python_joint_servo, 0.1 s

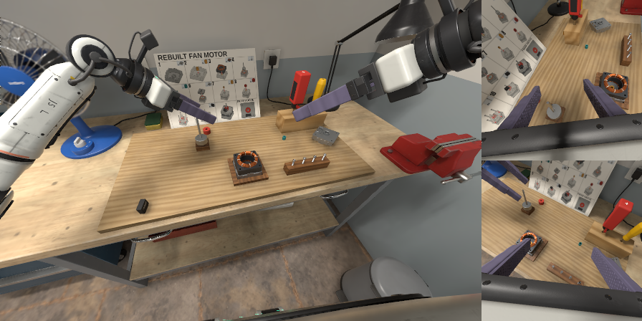R joints 95 74 -62 125 -88 74 24, 473 -232 1152, 61 35 -71, 50 -87 0, 128. L joints 72 32 -50 87 -98 72 -13, 611 50 1076, 38 -64 -67, -86 -51 0, 90. Torso joints 358. Base. Camera 150 -10 1329, 69 -9 -72, -12 -99 0
right.servo_j([1.656, 1.298, -1.086, 2.185, -1.530, 1.296, 0.425])
right.gripper.move(0.128)
left.servo_j([1.262, 0.551, -0.871, 1.520, -1.709, 1.258, -0.220])
left.gripper.move(0.090)
torso.move(0.358)
base.move(0.000, 0.000, 0.000)

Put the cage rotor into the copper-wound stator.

left.servo_j([1.278, 0.567, -0.874, 1.481, -1.746, 1.251, -0.189])
